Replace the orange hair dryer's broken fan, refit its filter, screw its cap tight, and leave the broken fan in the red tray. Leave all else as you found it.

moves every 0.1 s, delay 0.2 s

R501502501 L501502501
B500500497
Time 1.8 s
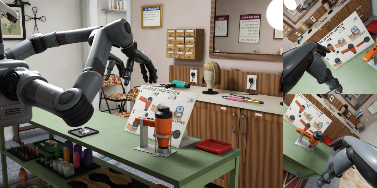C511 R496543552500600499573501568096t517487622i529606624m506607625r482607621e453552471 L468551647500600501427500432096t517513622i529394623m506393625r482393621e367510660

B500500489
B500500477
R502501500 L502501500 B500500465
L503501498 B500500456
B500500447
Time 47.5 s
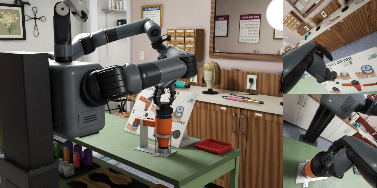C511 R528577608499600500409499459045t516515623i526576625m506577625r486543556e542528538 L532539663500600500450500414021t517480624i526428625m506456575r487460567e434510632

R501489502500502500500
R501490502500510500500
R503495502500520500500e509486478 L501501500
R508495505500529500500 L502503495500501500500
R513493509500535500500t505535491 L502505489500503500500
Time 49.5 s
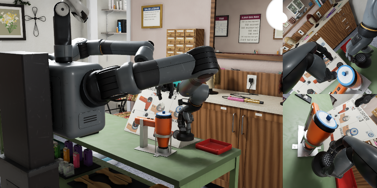C511 R550613593499600499482501598045t517514624i526576625m506576625r486543556e550521496 L528574610504600503416505446021t517480624i526428625m506456575r487460567e428518638

R499527496500509501500 L501513500499502500500
R501522499 L501507500
R502517501 L501503501500501500500
R502513501
R501510501
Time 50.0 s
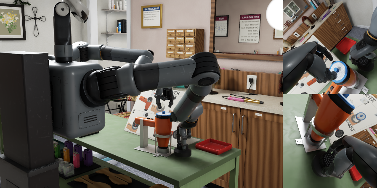C511 R548625591498600499494501600045t517514624i526576625m506576625r486543556e552529496 L528579609504600502414505449021t517480624i526428625m506456575r487460567e428520639

R502507501
hold
R502502501
hold
hold
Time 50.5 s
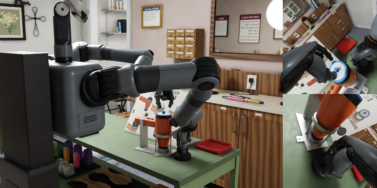C511 R548628591498600499494501600045t517514624i526576625m506576625r486543556e552531496 L528579609505600503414505449021t517480624i526428625m506456575r487460567e428520639

hold
Rt501518497i499491498m500491497 L500507501t500495500i500505500
R502501501t500499500i500499500m500499500 L498512501
Ri500501500m500501500 L499513501i500506500
R501501501t500499500i500502500m500502500 L500512502t500496500i500506500
R501499501t500499500i500502500m500502500 L501510501t500496500i500506500
R501495501t500498500i500503500m500503500 L501507501t500496500i500506500
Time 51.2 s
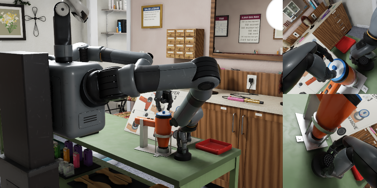C511 R548627591498600499494501600050t517511624i526578625m506578625r486543556e552530496 L527584609504600503414505449013t517475624i525434625m506456575r487460567e427522639

R501488501t500493500i501508500m500507500r500499504 Lt500496500i500506500
R501483501t500491500i501512500m500511500r500499505e496482489 Lt500496500i500506500
R501482501500500500500t500493500i501509500r500499505e496482489 Lt500496500i500506500
R501484501t500497500m500505499r500499505e496485488 Lt500495500i500506500
R501492501r500499505e496489490 Lt500498499i500504498
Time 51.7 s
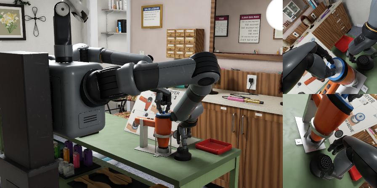C511 R548620591498600499494501600069t517503624i527589625m506589625r487542561e551525495 L527585610505600503414505449004t517469624i524443626m506456575r487460567e428522639

Rt500501500r500499504 Lt500494498i499507497m500500498r500500498
L502500501t501490497i499510495m500500497r500500497
R502501502 L502497501t501489497i499510496
Rr500500501 L501493500t502489497i499511496m500500497r500500497
L500489501t503489497i499510496m500500497r500500497
